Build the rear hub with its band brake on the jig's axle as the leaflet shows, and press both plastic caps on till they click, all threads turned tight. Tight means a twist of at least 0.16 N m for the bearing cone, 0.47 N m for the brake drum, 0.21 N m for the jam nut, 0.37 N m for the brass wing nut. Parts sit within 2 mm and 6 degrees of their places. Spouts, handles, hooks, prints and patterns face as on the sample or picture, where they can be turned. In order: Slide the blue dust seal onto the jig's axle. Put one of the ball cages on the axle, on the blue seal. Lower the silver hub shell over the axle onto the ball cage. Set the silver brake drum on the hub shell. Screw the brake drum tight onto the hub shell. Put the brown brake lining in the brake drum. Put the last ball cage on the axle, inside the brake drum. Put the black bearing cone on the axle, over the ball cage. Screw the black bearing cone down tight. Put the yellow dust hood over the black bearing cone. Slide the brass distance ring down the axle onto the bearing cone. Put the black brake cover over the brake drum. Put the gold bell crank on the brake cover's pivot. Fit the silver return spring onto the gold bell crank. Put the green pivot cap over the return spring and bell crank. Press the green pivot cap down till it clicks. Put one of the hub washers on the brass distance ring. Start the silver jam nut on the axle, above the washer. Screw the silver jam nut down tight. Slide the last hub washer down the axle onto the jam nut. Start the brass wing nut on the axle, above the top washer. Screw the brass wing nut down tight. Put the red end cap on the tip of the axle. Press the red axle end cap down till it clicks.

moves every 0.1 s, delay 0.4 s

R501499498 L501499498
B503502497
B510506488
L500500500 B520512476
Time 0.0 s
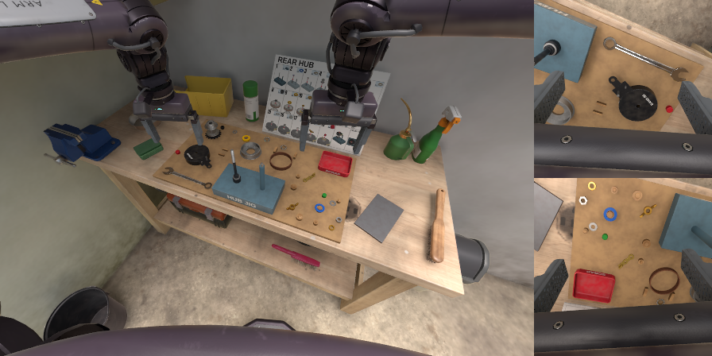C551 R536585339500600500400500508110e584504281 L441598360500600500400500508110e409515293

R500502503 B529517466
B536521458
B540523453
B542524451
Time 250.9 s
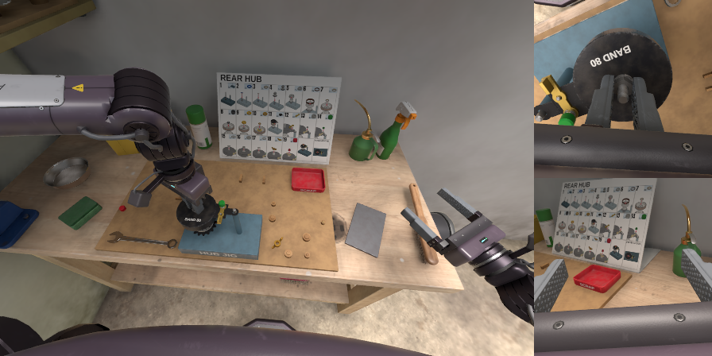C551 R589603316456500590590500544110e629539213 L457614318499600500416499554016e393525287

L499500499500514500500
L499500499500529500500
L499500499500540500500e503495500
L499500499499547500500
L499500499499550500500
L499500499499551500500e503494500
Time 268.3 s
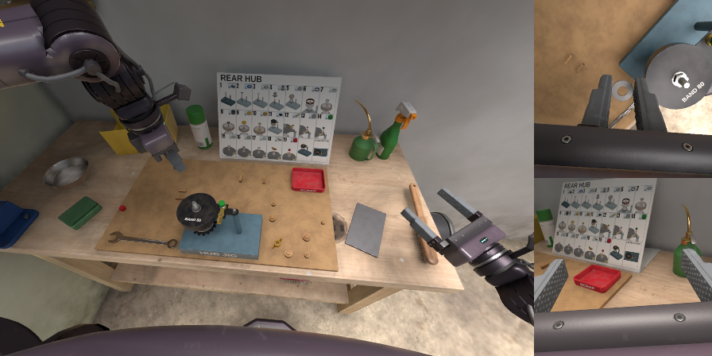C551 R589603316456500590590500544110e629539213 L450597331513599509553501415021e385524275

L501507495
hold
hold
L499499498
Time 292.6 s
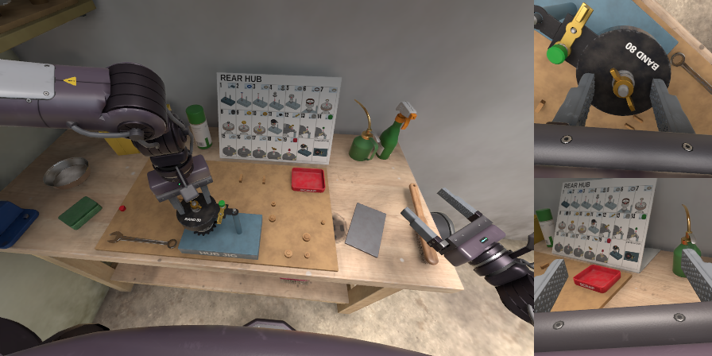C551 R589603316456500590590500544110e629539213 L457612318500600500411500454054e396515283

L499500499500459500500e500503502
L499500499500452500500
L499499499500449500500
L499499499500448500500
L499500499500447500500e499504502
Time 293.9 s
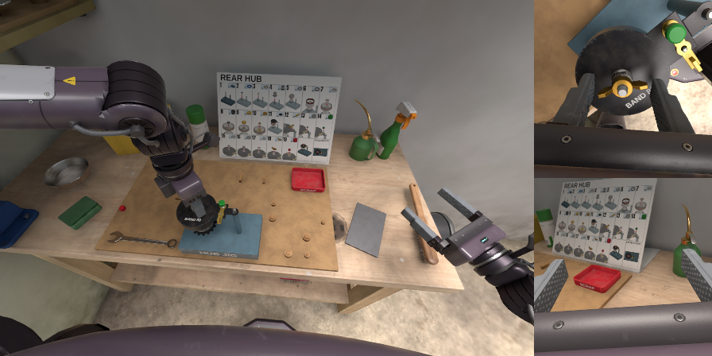C551 R589602316456500590590500544110e629539213 L457611318500600499577499436054e394521285

L499500499500448500500e503495500
L499500499500448500500
L499499499500449500500e501501501
L499500499500458500500
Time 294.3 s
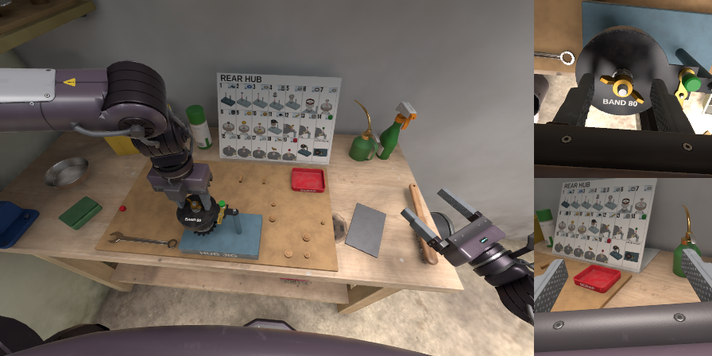C551 R589603316456500590590500544110e629539213 L457612318500600500599500511054e393523286

L499499499500471500460
L499499499500484500460
L499500499500494500460
hold
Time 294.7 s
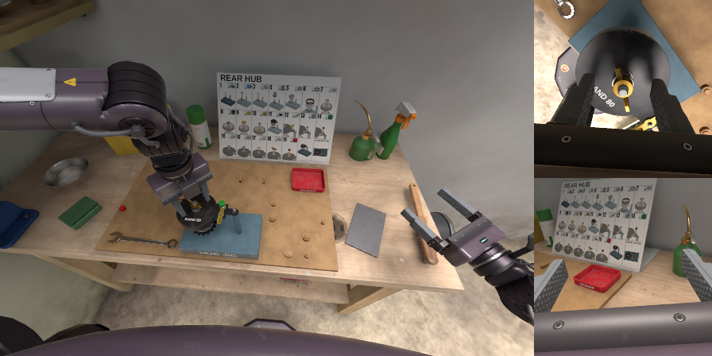C551 R589603316456500590590500544110e629539213 L457611318500600500567500575054e394522286

L499500499500501500465
hold
hold
hold
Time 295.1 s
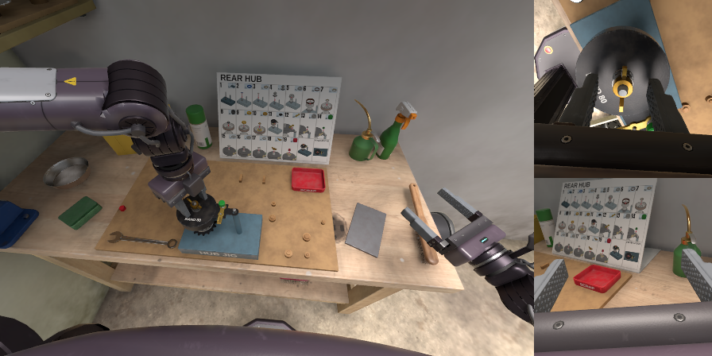C551 R589602316456500590590500544110e629539213 L457611318500600500555500584032e393523286

L499499499500500499492
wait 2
L499499499500514500500
L499499499500529500500e502495500
L499499499500540500500
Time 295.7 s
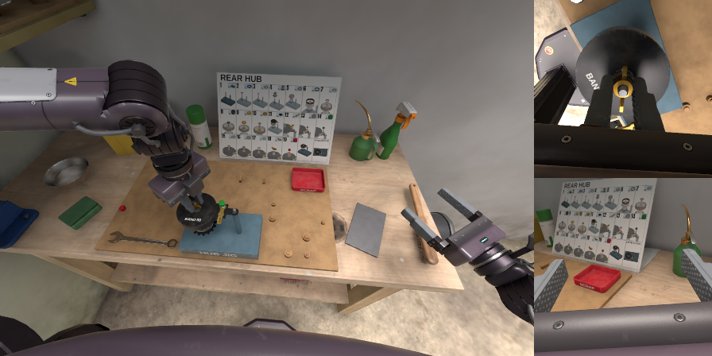C551 R589602316456500590590500544110e629539213 L457611318500600500556500583018e393523286

L499499499500548500500
L499499499500552500500e502494499
L499499499500553500500
L499499499500553500500e503494499
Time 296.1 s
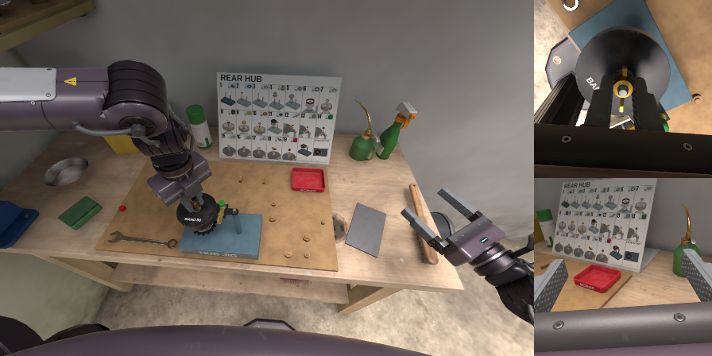C551 R589603316456500590590500544110e629539213 L457612318500600500577500564018e394522286

L499499499500553499500
L499499499500552499500e503494498
L499499499500553500500
L499499499500553500500
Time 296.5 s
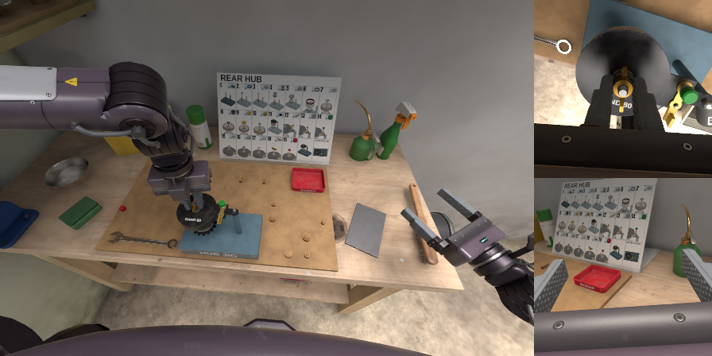C551 R589603316456500590590500544110e629539213 L457612318500600500600500491018e395520285

L499500499500553500500e503494499
L499500499500552500500
L499499499500552500500
L499500499500553500500
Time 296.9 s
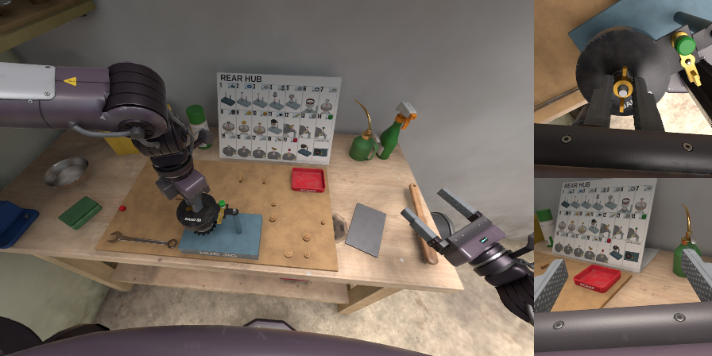C551 R589603316456500590590500544110e629539213 L457612318500600500563500422018e395518284

L499500499500553500500e500502502
L499499499500552500500
L499499499500551500500
L499499499500542500500
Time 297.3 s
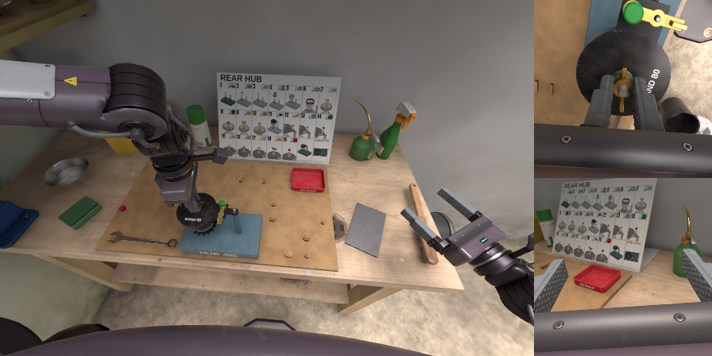C551 R589603316456500590590500544110e629539213 L457612318500600500489500401018e396515283

L499499499500530500535
L499499499500516500500
L499499499500506500500
hold
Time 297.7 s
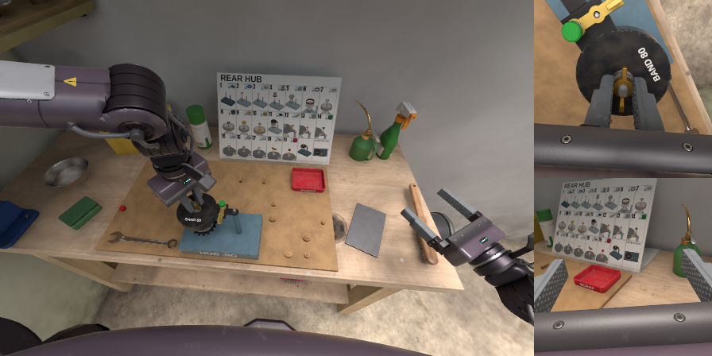C551 R589603316456500590590500544110e629539213 L457612318500600500423500436018e396516283

hold
hold
hold
hold
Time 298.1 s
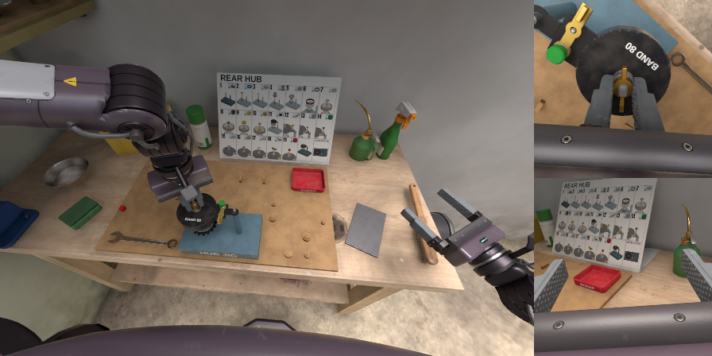C551 R589603316456500590590500544110e629539213 L457612318500600500411500454021e396515283

hold
L499500498500486500500e502499501
L499500498500471500500
L499500499500460500500
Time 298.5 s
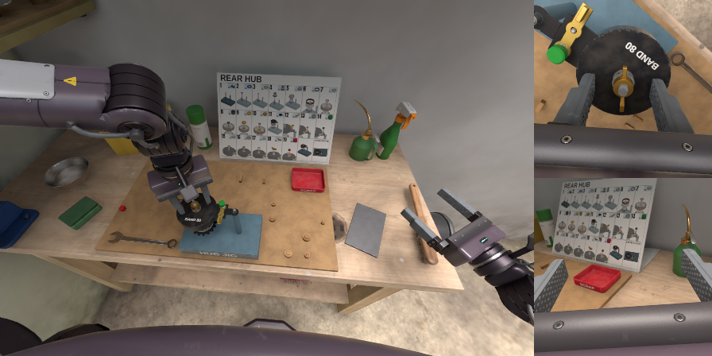C551 R589603316456500590590500544110e629539213 L457612318500600500411500454053e396515283

L499500500500453500500
L499500499500451500500e499504502
L499500499500450500500
L499499499500450500500
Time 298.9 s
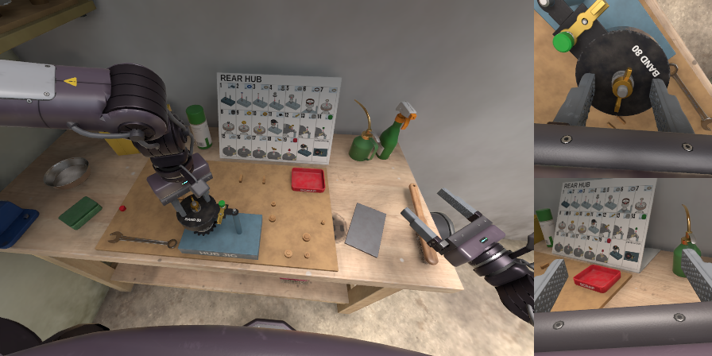C551 R589603316456500590590500544110e629539213 L457612318500600500435500424053e396516284

L499499499500450500500e497505502
L499500499500450500500
L499500499501450500500
L499499499501450500500e499503501
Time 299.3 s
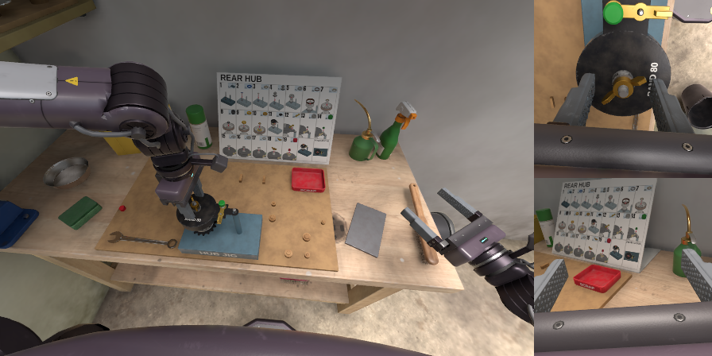C551 R589602316456500590590500544110e629539213 L457611318500600500504500400053e395518285

L499499498500450500500
L499499499500450500500
L499500499500450500500e499504502
L499500499500450500500
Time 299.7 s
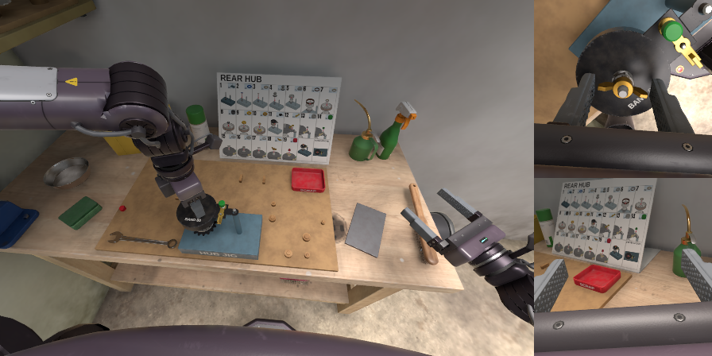C551 R589603316456500590590500544110e629539213 L457612318500600500572500431053e394521285

L499500499500450500500
L499500499500449500500e501498500
L499500499500449500500e503492498
L499499499500450500500
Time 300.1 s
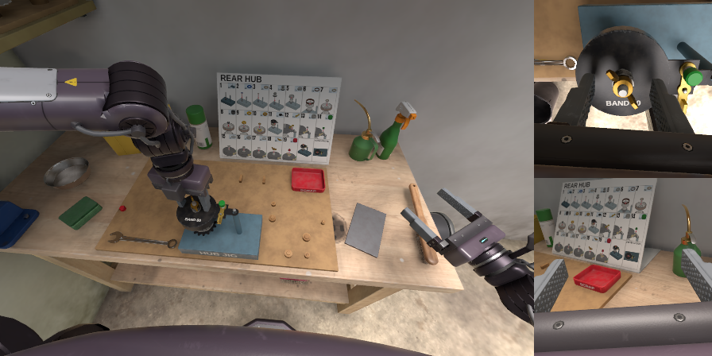C551 R589603316456500590590500544110e629539213 L457612318500600500600500499053e394523286

L499499498500450500500
L499500499500450500500e500503502
L499500499500450500500
L499499499500450500500e504494500
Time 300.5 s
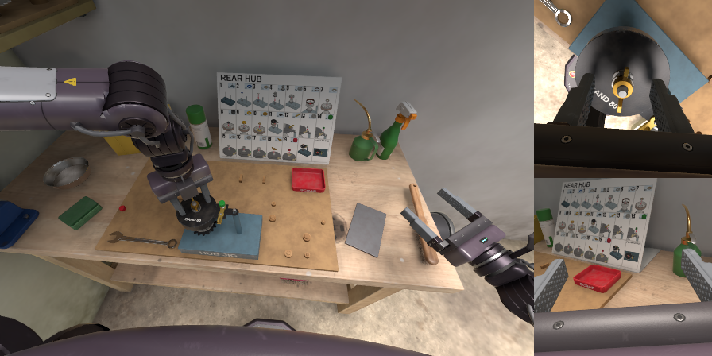C551 R589603316456500590590500544110e629539213 L457611318500600500573500569053e394522285

L499500499500450500500
L499499499500450500500e501500501
L499500498500450500500
L499499499500450500500
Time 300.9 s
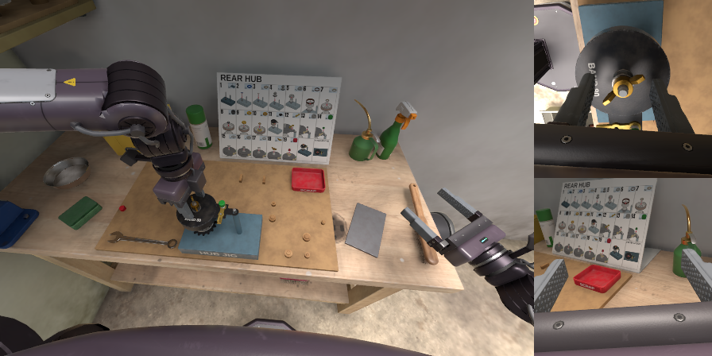C551 R589603316456500590590500544110e629539213 L457612318500600500505500600053e394522285

L499500499500450500500e503498501
L499500499500450500500e504492499
L499499499500452500500
L499499499500460500500
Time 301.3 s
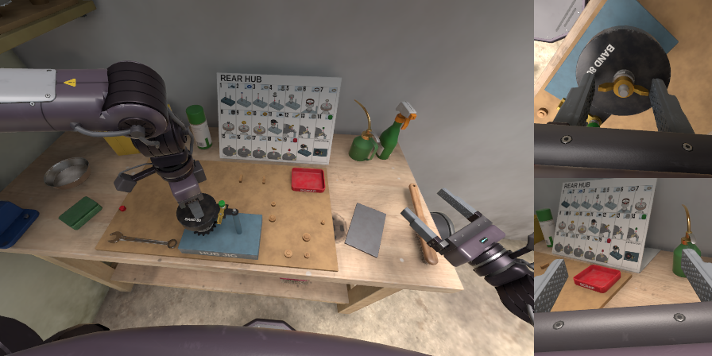C551 R589603316456500590590500544110e629539213 L457612318500600500435500576053e393524286

L499500499500470500460e500501501
L499500499500483500460
L499500499500495500460
L499499499
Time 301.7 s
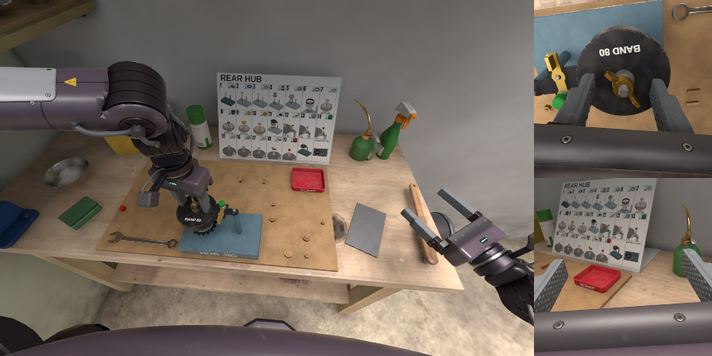C551 R589603316456500590590500544110e629539213 L457612318500600500401500516053e393523286

L499499499500500500460
L499499499500500500469
hold
hold
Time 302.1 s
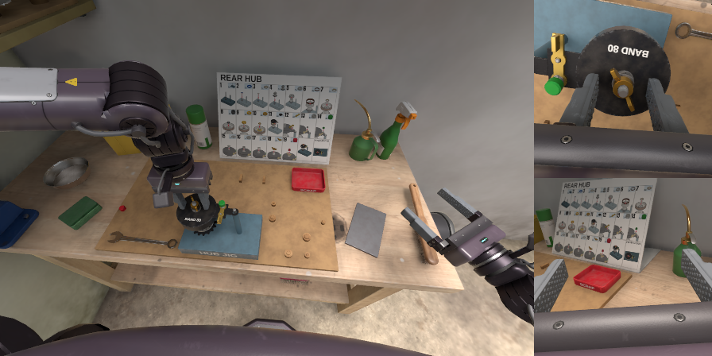C551 R589603316456500590590500544110e629539213 L457612318500600500400500502032e394522286

hold
L499500499500514499500
L499500499500529499500
L499500499500541499500e502496499
L499500499500549499500
